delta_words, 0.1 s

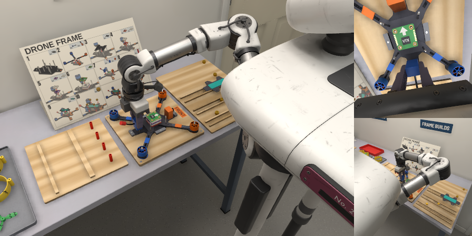R -122 741 733, 1 100 1, 56 0 -83, 27. Base. Camera 800, 2 70 71, 100 -2 0

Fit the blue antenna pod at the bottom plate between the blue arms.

R down 4 near 1 tipaway 0 close 8
